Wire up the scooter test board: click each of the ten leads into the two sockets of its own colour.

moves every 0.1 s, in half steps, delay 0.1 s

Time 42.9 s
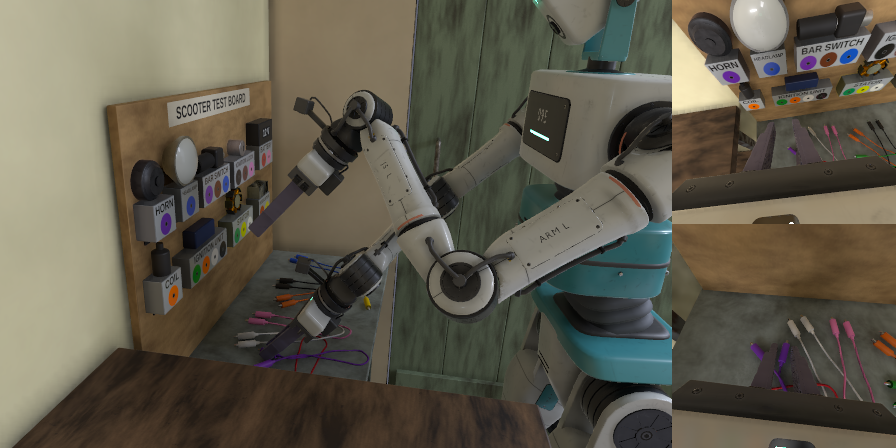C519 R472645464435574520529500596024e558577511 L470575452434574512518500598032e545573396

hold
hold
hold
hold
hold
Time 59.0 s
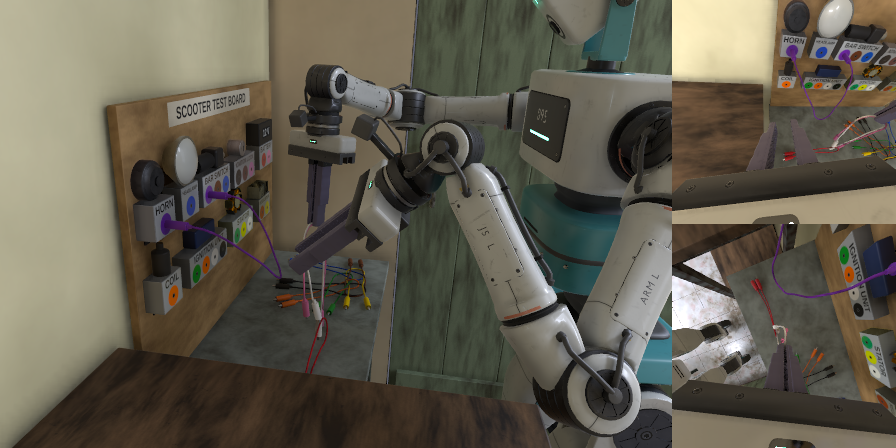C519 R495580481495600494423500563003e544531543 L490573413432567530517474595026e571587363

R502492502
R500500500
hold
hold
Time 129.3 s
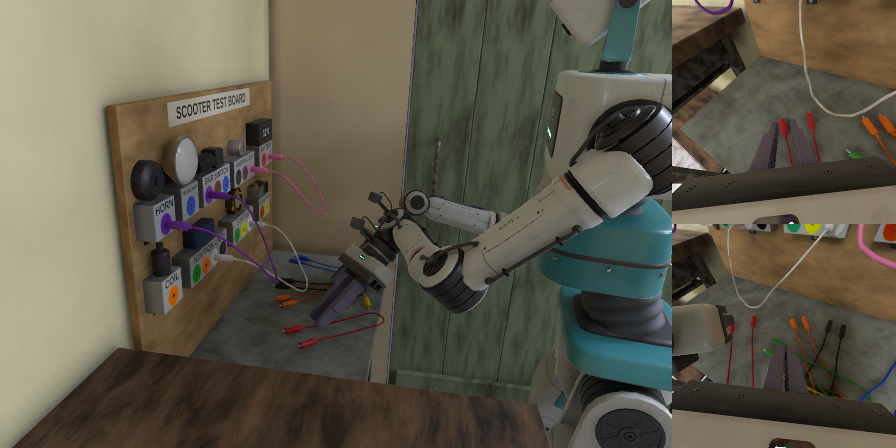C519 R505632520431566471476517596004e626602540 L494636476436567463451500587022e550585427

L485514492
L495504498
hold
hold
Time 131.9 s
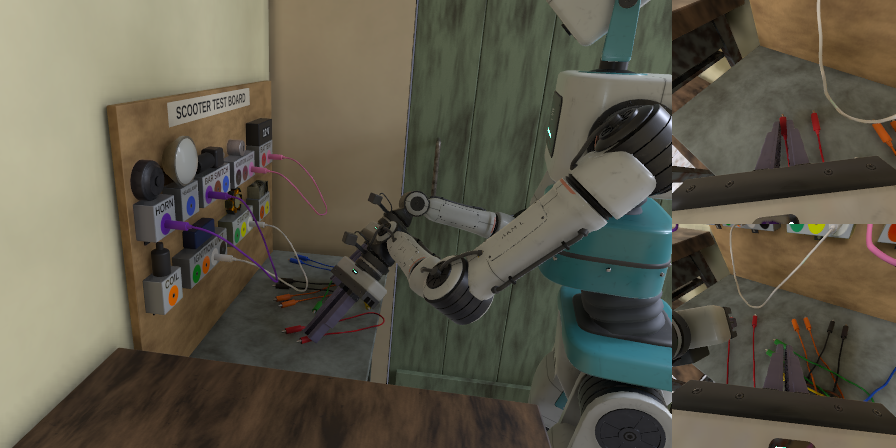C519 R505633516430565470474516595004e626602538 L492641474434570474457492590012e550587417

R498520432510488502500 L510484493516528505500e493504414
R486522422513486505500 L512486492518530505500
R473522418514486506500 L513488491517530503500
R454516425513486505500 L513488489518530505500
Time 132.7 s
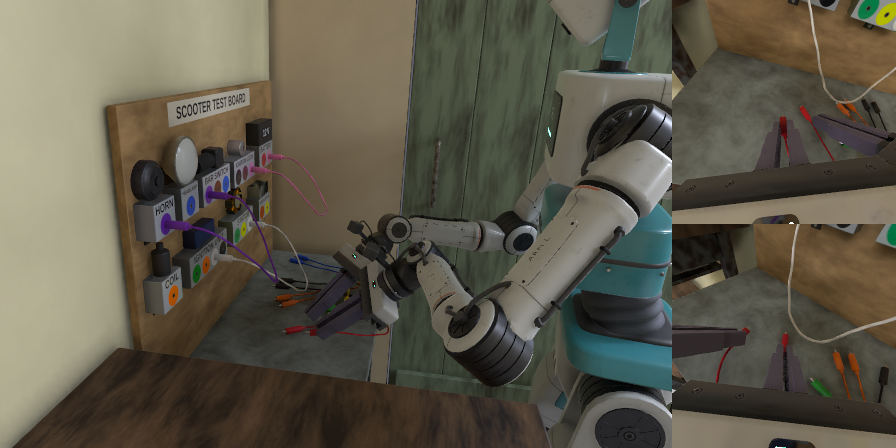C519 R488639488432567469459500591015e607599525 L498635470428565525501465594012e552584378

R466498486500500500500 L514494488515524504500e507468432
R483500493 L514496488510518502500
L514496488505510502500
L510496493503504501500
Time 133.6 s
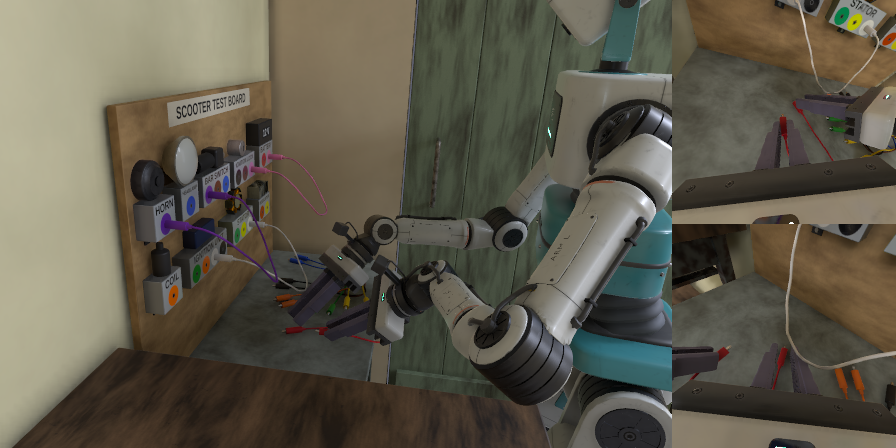C519 R483639487432567469459500591024e603597523 L502634467432561540515458589012e554578366

R497508499500508500500
R497510499500514500500
R498510501500516500500
R497512499501516502500
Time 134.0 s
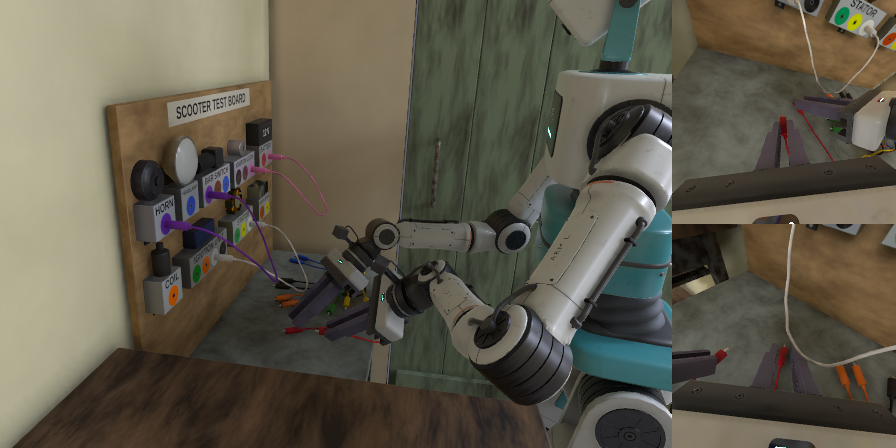C519 R483640486430567475467500594024e604597519 L502634467432561540515458589012e554578366

R498518501501512502500
R500520500500506500500
R500520500
R500514500
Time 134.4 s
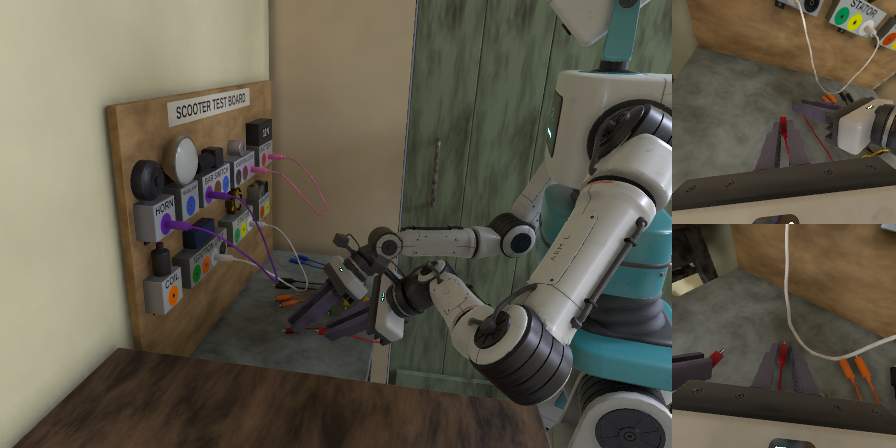C519 R483645487428567480473500596024e605598516 L502634467432561540515458589012e554578366

hold
R500504500500500500476
hold
hold
hold
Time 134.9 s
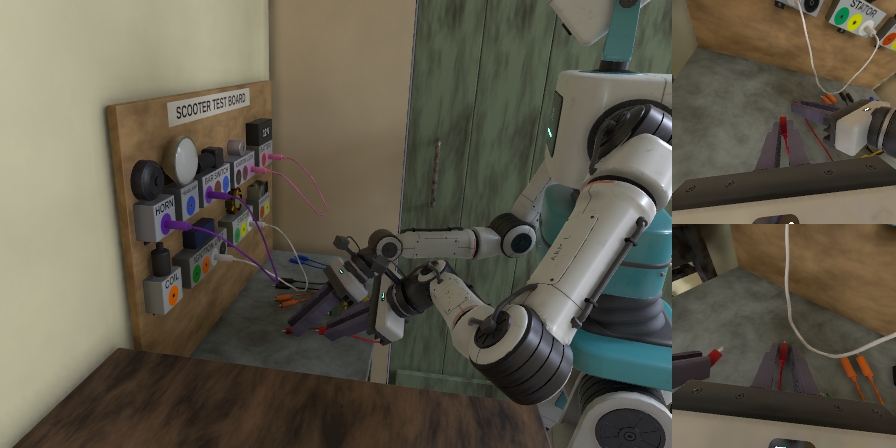C519 R483645486428566479472500596013e605598516 L502634467431561540515458589012e554578366

hold
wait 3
R514494506
R532486511
R555486517500502500500 L500500500
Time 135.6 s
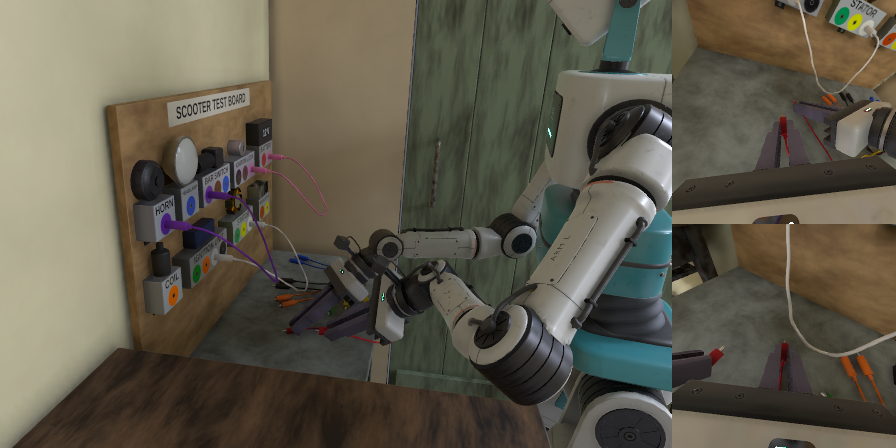C519 R485644487428566480473500596012e608600517 L502634467432561540515458589012e554578366

R574488524
R578476535503504501500
R570458546503506501500 L501498502
R546438553502508499500 L503492516
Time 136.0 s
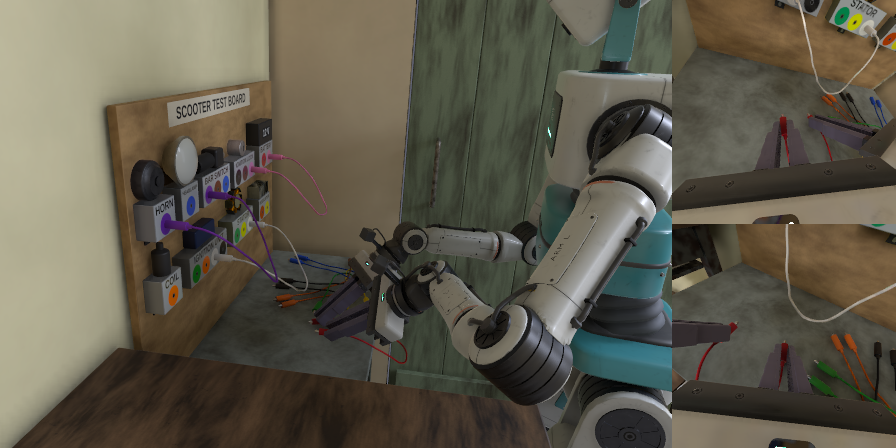C519 R500639494427566482475498597012e624605521 L502634467432561540515458589012e554578366

R524422557504510498500 L504482536502500499500
R512414561504510500500 L506470557504500498500
R509412558504510500500e485496510 L508460574504500500500e478518560
R507412559504512500500 L511454586504500500500e476518574
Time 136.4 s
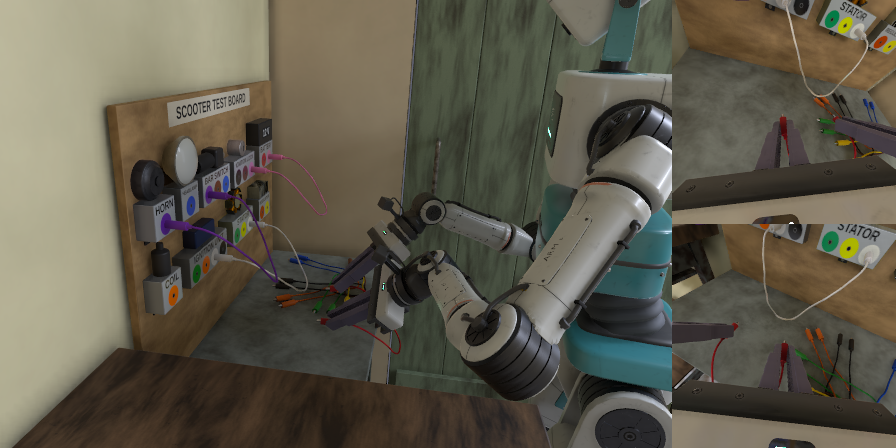C519 R506622506426567489482496598012e625605524 L503629476432560542515456589012e550582376

R506412557504512500500 L511452590506500499500e480516581
R506412557504512500500 L510452593506502499500e482512585
R507412559504512500500 L511450595506502499500e485508588
R507414559504512500500 L513450594506500499500e489504590
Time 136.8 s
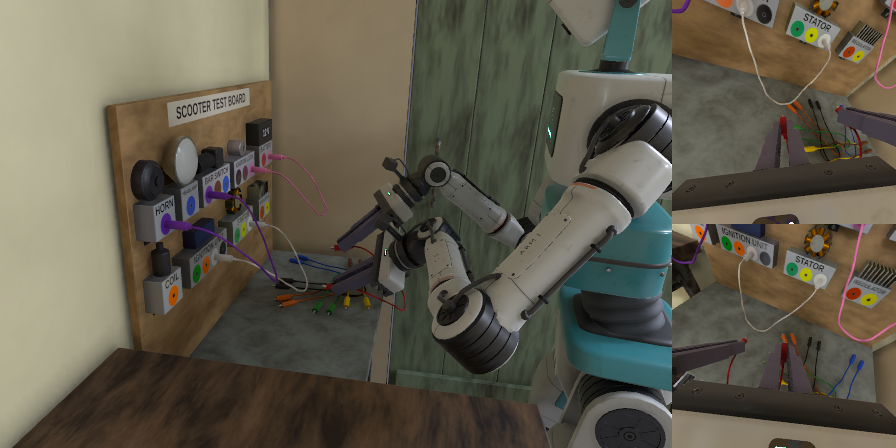C519 R508603519426567498491493599012e617602528 L505618497432559544515452587012e546585395

R508414556504512500500 L512450592506500499500e491498589
R509414558504512500500 L510450593508502498500e492492589
R509412558506512499500 L510450593508502498500e497488589
R506412557506512499500 L510450593508500498500e502484590
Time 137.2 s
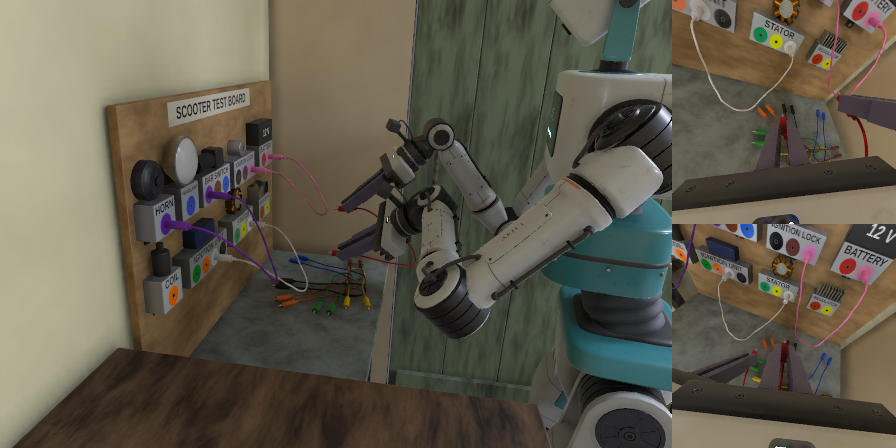C519 R510583532426567507500490599012e605596533 L508607517433558547515448584012e545583415

R500416558504512500500 L508452592506500499500e503478588
R476428556504510500500 L485456588506500499500e501470578
R448444553504510500500 L459466580508502498500e498466563
R422468541504510500500 L428484558508502498500e492468538
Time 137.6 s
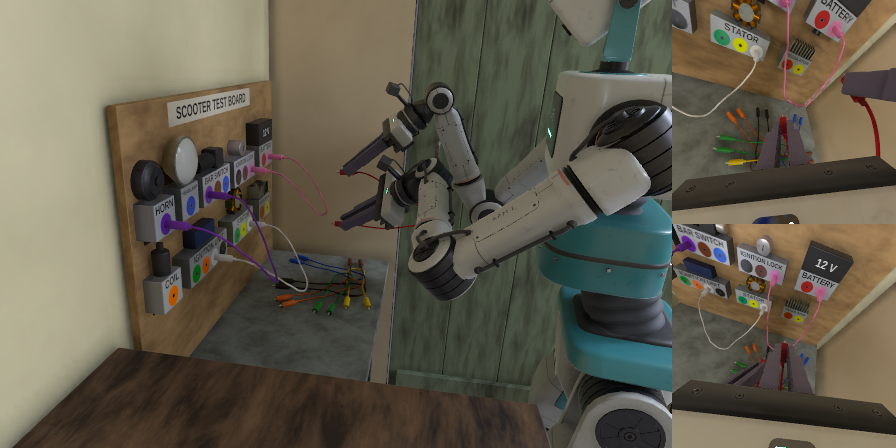C519 R507566544427567515508486599012e591585539 L506597537434556550513444582012e545577433

R406492526504510503500 L406498535507502501500e485470519
R398506519504510503500 L397506522507500501500e483472511
R399510517504508503500 L397510517506500499500e485470514
R407510515504504503500 L402510515
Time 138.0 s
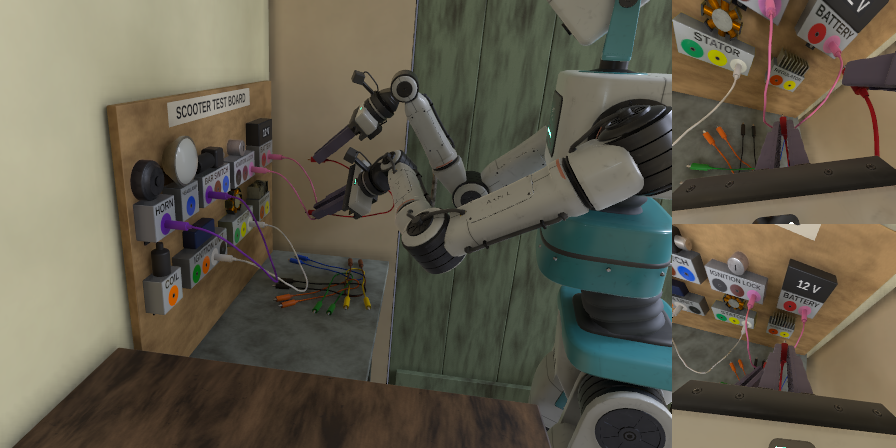C519 R487564551429567522515484597012e582576538 L487597546434554552513440579012e542570437

R417510512 L412508512504502500500
R436510507501500502500 L432506507
R456508506 L453506503
R477504503 L476504501
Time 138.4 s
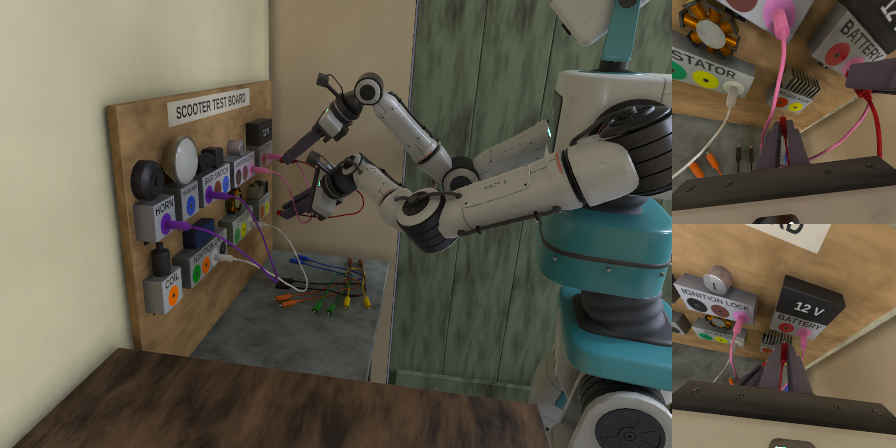C519 R471566553429566524517483597012e576569537 L470599548435553554514438577012e542564442

hold
L497498499500498500500
hold
hold
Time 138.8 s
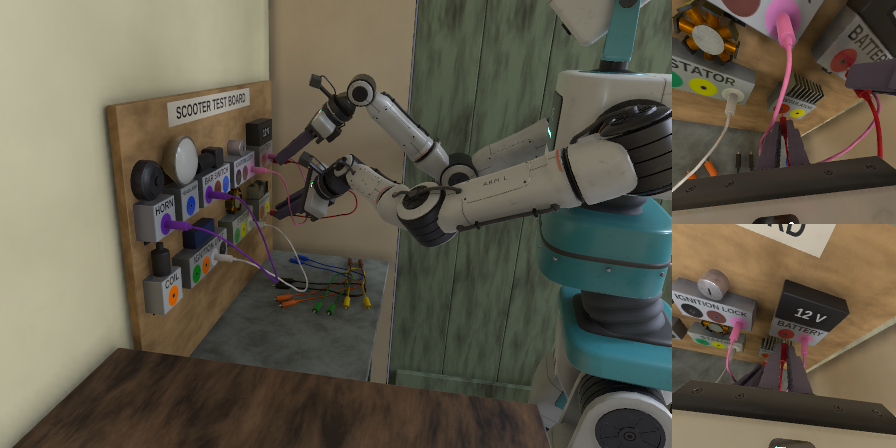C519 R469566553429566524517483597012e576568537 L468599548435553554513438577012e542563443

hold
R489500501 L491502500
R481500503 L482502500
R479500503 L481500503
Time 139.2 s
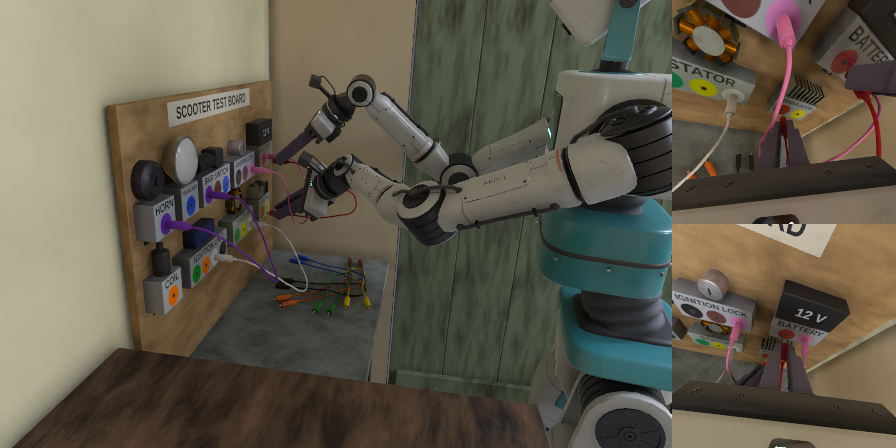C519 R467566554429566524517483597012e575567537 L467599548435553554513438578012e542562444

R484500503 L486500503
R488498504 L487498502
R487500502 L485500501
R481500503 L480500501
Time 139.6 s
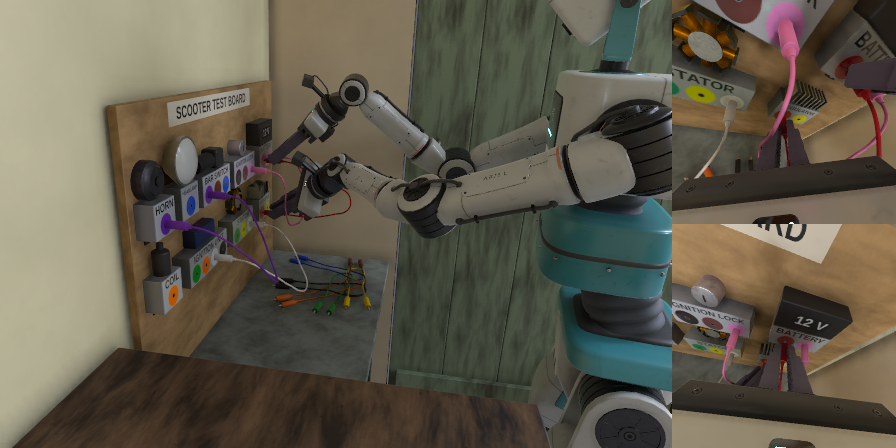C519 R464566554429566524517483597012e574564537 L464599549435554554513438577012e542560446

R477502503 L474500502
R473502504 L469500504
R470502506 L464500504
R470502503 L464500504
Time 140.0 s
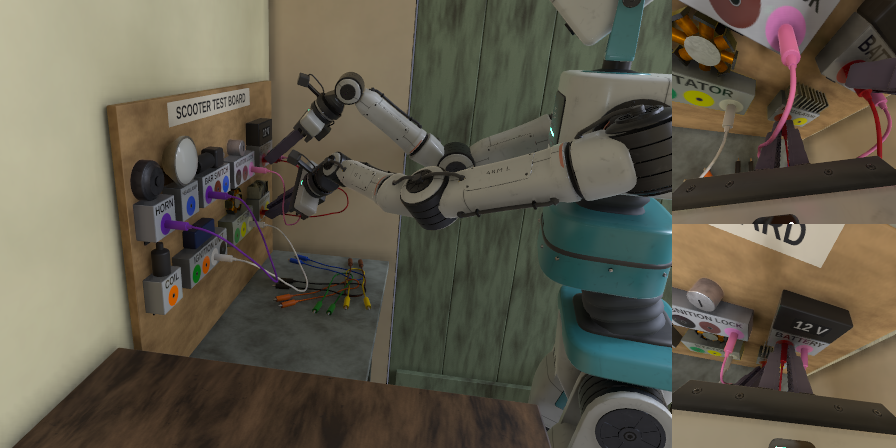C519 R463566555430567524517482597012e572561536 L463599549436555554512439578011e543557449

hold
R471502505
hold
R473502504 L467500505
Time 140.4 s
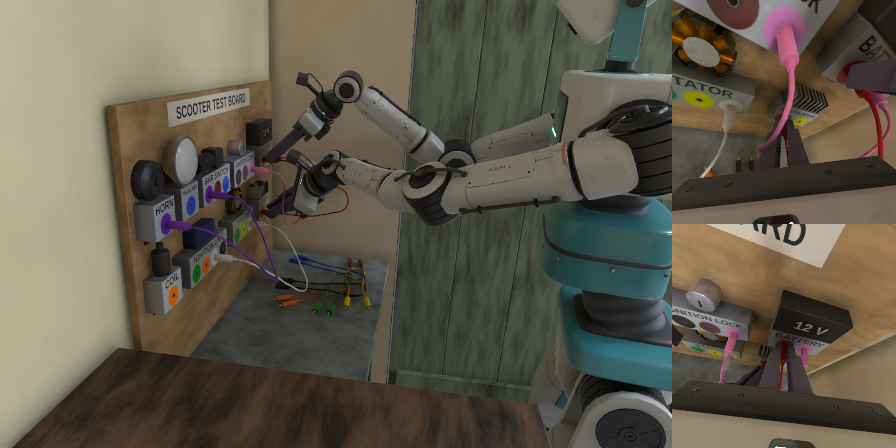C519 R463566555431568524517483597012e572561536 L463599549437556554512439578011e543557449

R486502503 L481502503
R497502499 L497502499
R499502498 L499500498
R499502498501500502514 L499500498501500502515
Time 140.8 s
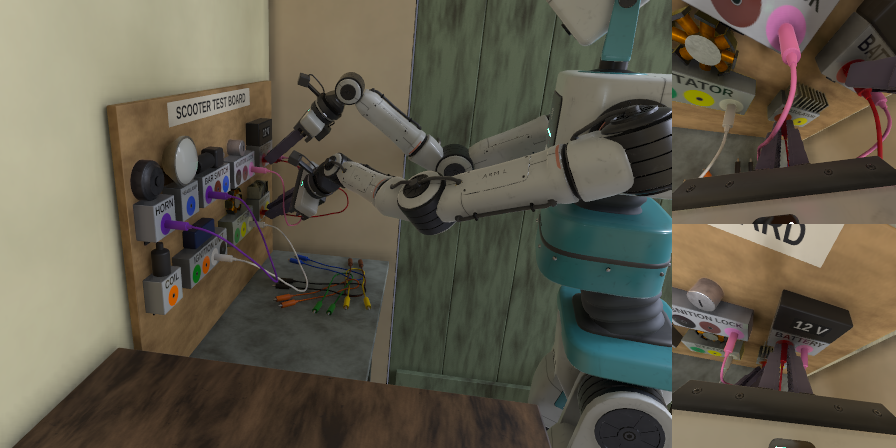C519 R463566555429566524517483597012e573564537 L463600549435554554513438577011e542560446

R497502499
hold
hold
hold
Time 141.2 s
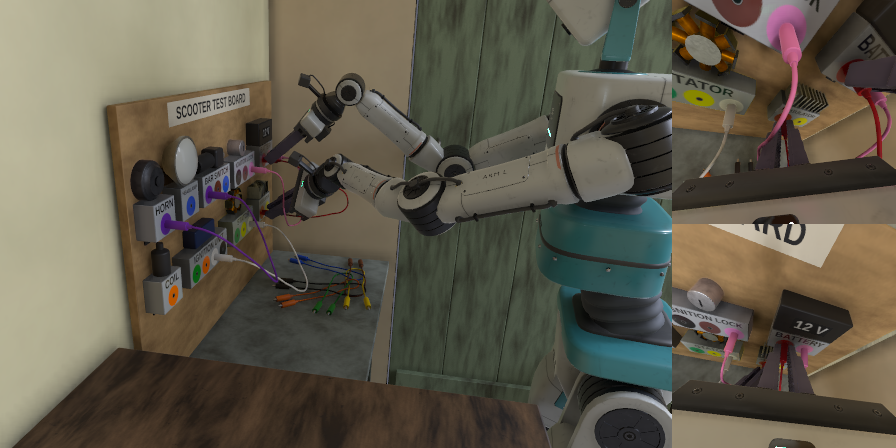C519 R462566554429566524517482597026e573564536 L463599549435553554514438577026e542560446

R500500500
L503500501
L517492498e494506487
L537482493e489514472
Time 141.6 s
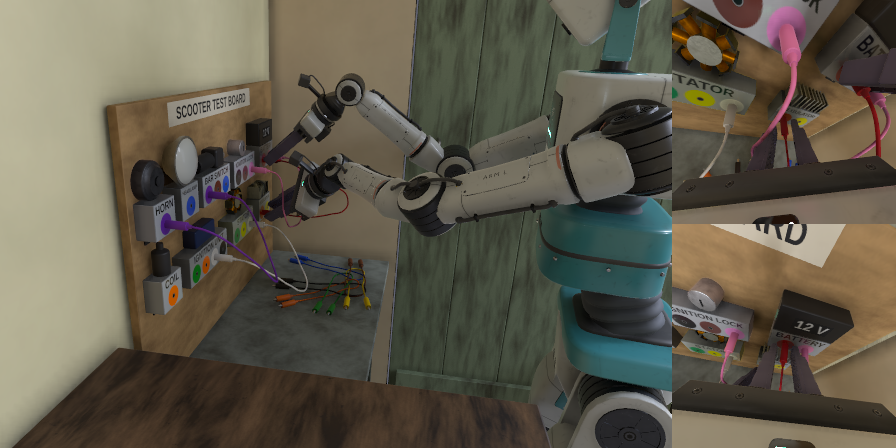C519 R463566555429566524517483597026e573564536 L464599549435553554513438577026e541561445

L559470489e489524463
R504500500 L573458486e490524467
R519494497 L581450487498500501500e494518474
R539488494 L585444487e497510484
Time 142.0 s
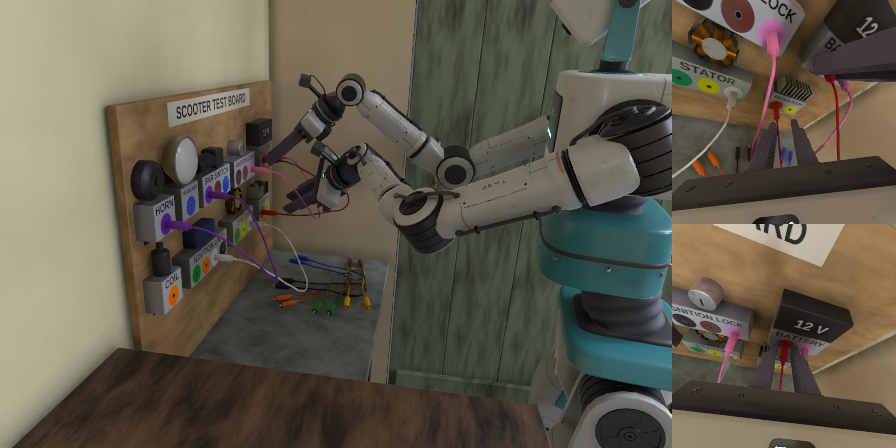C519 R464566554429566524517482597026e574565537 L479590546435553554514438577026e539566437

R564482489 L592450483496500500500e501506493
R581482484 L598462481491500500500e505506502
R594486483499500503500 L599478475489500501500e507510505
R603492483499500503488 L595494466487500502500e509514500
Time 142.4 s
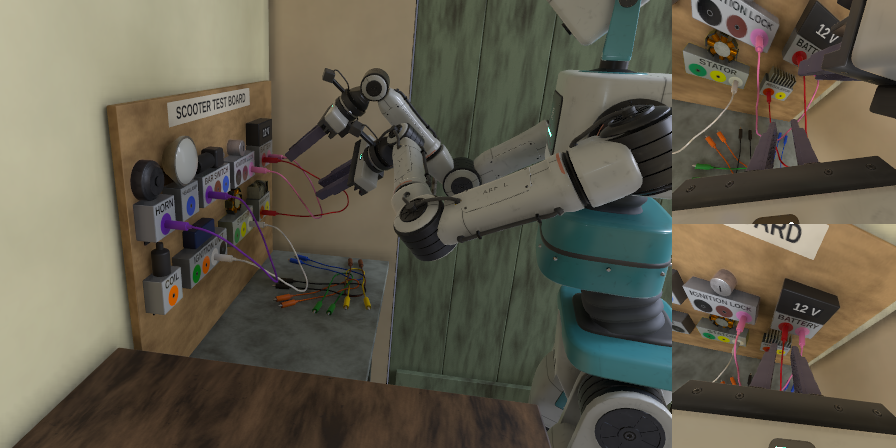C519 R481562551428565524517483597026e580574538 L500581542434555551514442580026e540568436

R605496482498496501500 L565512441487500502500e501520475
R604502480498494501500 L532526415487500500500e491524446
R598522476498494501500 L502538401485500501500e486524427
R588544474498494501500 L488540399485500501500e486518418
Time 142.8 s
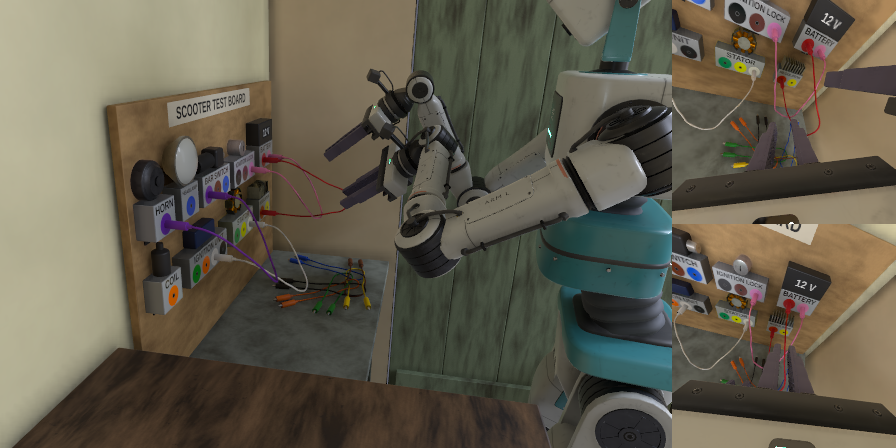C519 R504563547425563521514484598014e592586538 L509586525434559546515450585026e539573425

R564570475497492499500 L484542399485500501500e491514413
R538592472497492499500 L484542399485500501500e494510411
R520604472498492496500 L482542400485500501500e497508412
R512604474496490493500 L482540400485500501500e500504411
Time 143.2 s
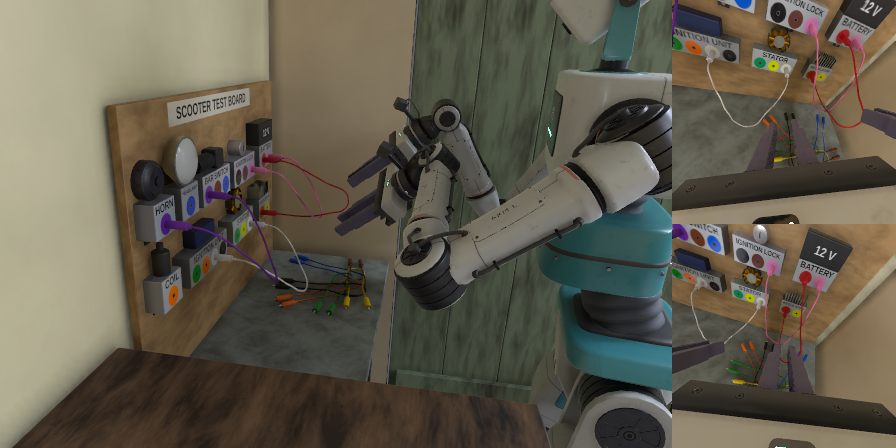C519 R514582541425564516508486599014e611598535 L505595503433563540516460590026e537575406

R510602475496490482500 L482540400485500501500e505498411
R509598478493492472500 L482540400486500503500e510494408
R507584479492494466500 L482542400486498503500e513490409
R507568483493496463500 L483542399487498500500e518484411
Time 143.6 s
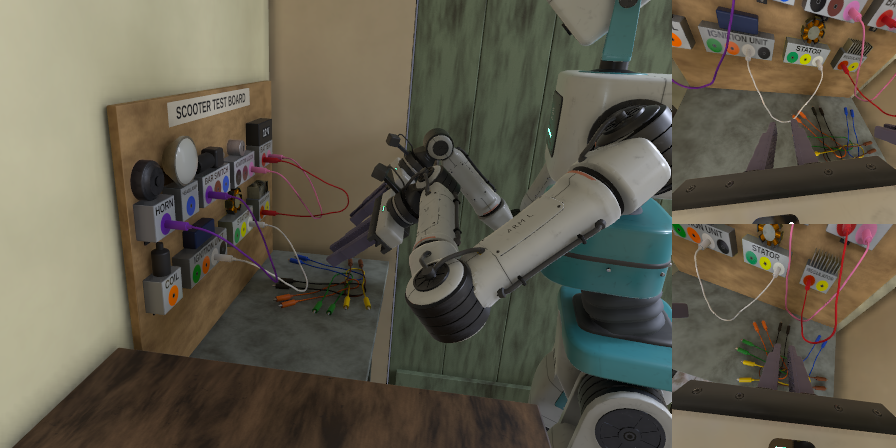C519 R516603536437577508500490599014e615600533 L501604480432566533517470594026e540574385

R507564483493496463500 L484538401487500500500e523478411
R507568483491494464500 L483538402487500502500e527474411
R508580480492494466500 L483540402489500501500e531470413
R509590478492494470500 L483540402491500500500e535464418
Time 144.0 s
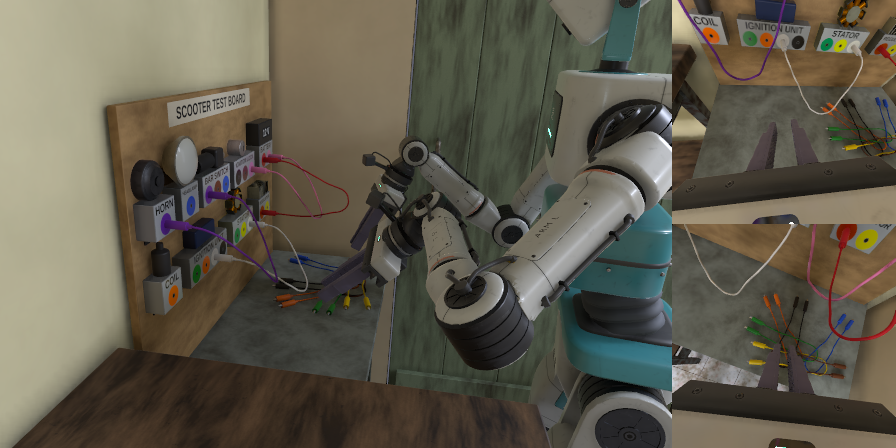C519 R517619532460592501494496600014e607598532 L498612458432568527517479596026e546568365

R509592478495496480500 L485536407494500501500e537460426
R508584480497498490500 L486532418e535458436
R507566483 L489526436497500499500
R504544489 L493518454
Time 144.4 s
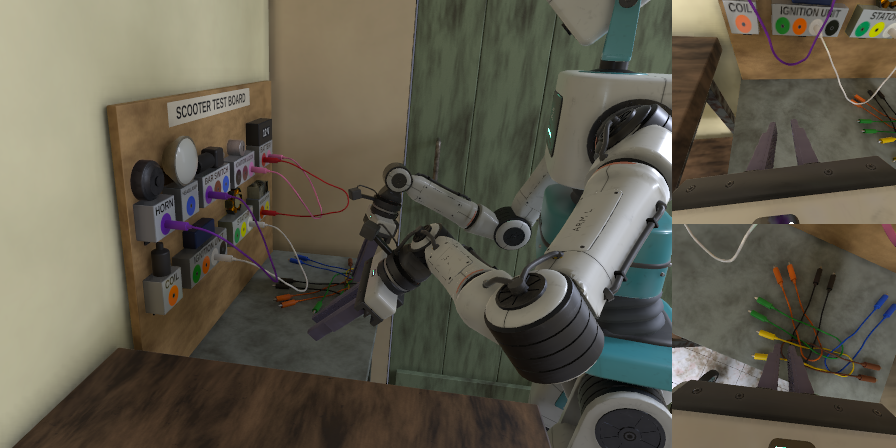C519 R519637528469595498491500600014e610599530 L495619440431568525517482597026e553560351

R502524495 L497508477500498500500
L499502494
hold
hold
Re500498518
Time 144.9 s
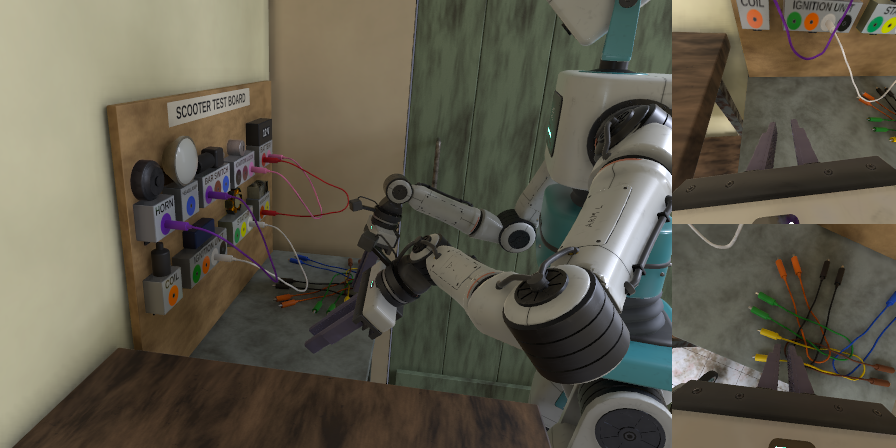C519 R519640527469595498492500600014e611600529 L494620437431568524517482597026e554559349

Re502490548
R498498501e500484567
Re497478571
Re496474569
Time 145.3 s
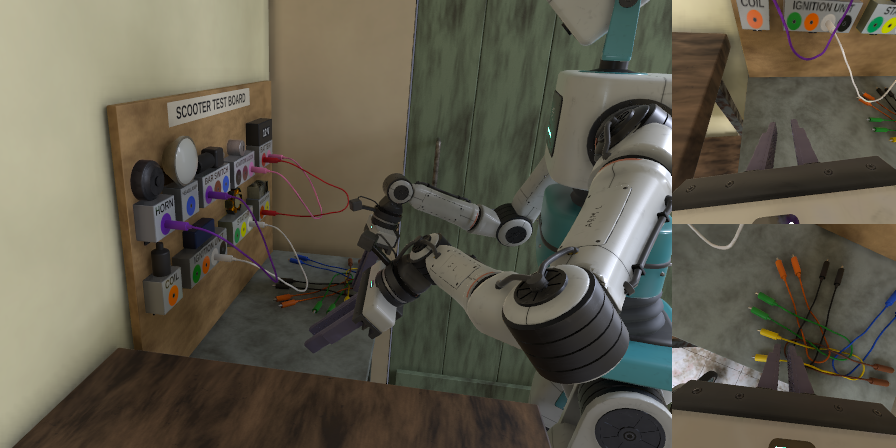C519 R519640527469595498492499600014e611597542 L494620437431568524517482597026e554559349

Re494468565
Re493466563
R501502502e493468553
Re494472546
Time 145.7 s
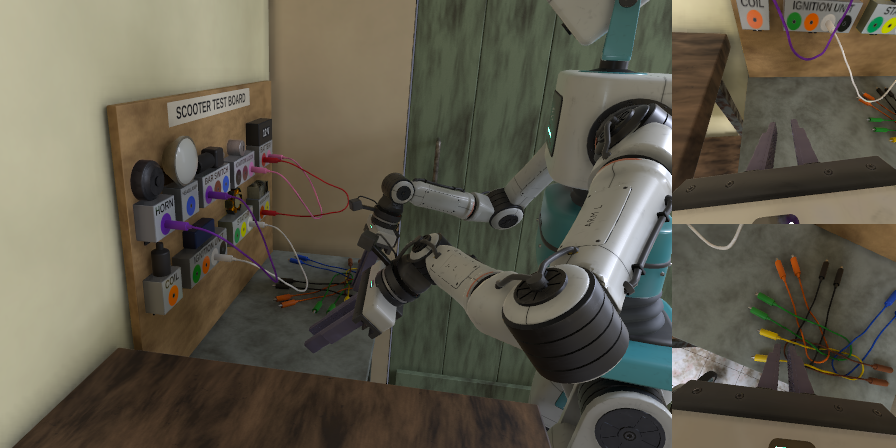C519 R519640527469595498492500600014e609590554 L494620437431568524517482597026e554559349

hold
hold
hold
hold
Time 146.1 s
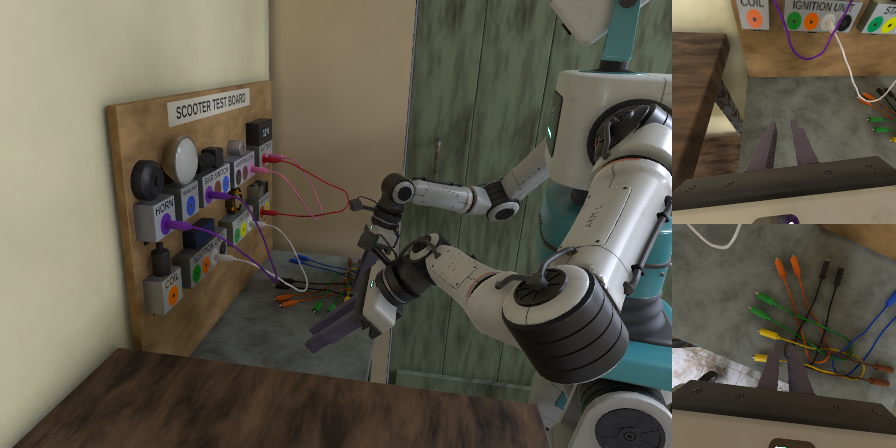C519 R519640527469595498492500600014e609589556 L494620437431568524517482597026e554559349

R498508501
R495516503
R495520503
R496520502
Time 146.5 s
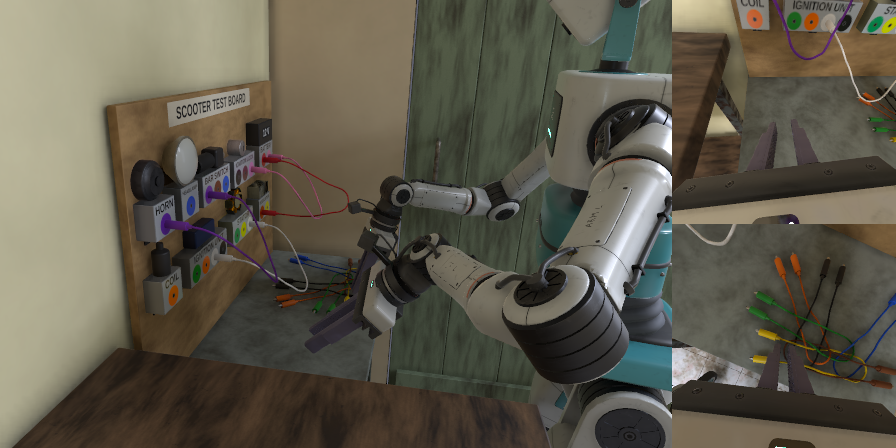C519 R518643527469595498491500600014e609589555 L494620437431568524517482597026e554559349

R498518501
R500512500
R500506500498498501500
hold
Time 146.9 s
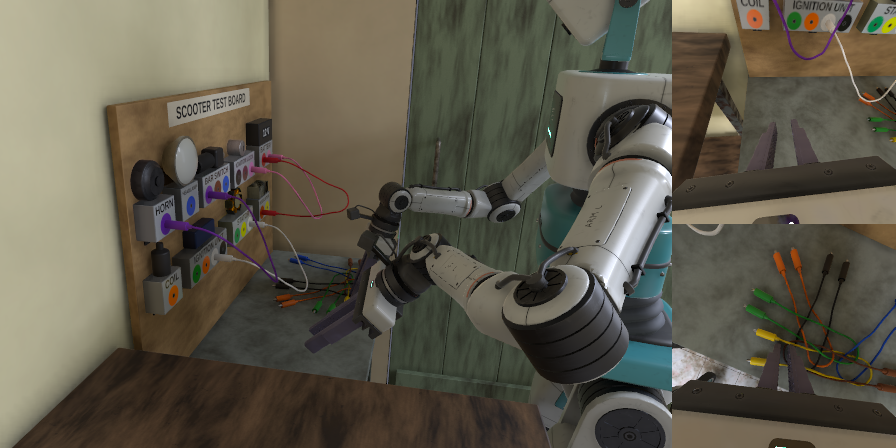C519 R518645528469595497491500600014e609590555 L494620437431568524517482597026e554559349

R500502500
R500502500500500500486
hold
hold
hold
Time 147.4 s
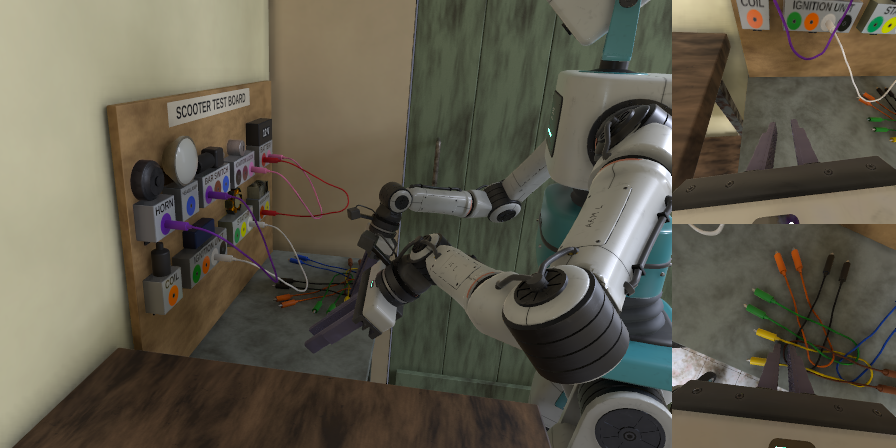C519 R518645528469595497491500600013e610590555 L494620437431568524517482597026e554559349

hold
hold
hold
hold
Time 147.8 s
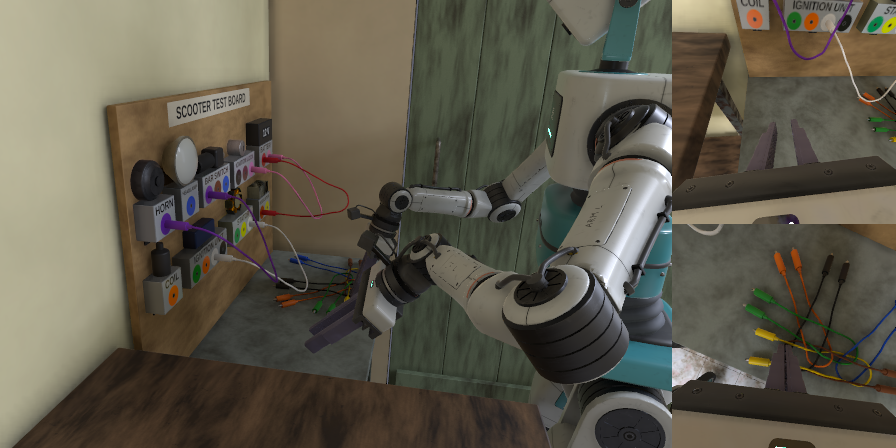C519 R518645528469595497491500600001e610590555 L494620437431568524517482597026e554559349

R497486486
R495468471
R491446464
R491430464502502504500
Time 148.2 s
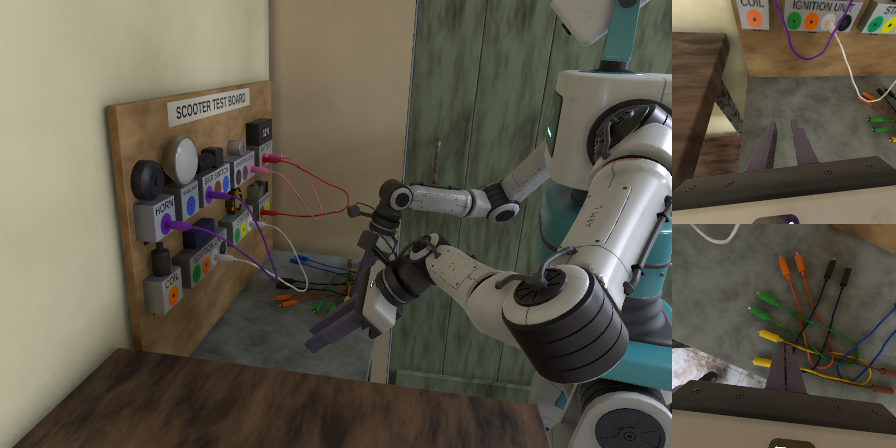C519 R517641524469595497491500600001e606589553 L494620437431568524517482597026e554559349

R490422471501500506500
R490418480501500506500
R493416490501500506500
R493414499501500506500
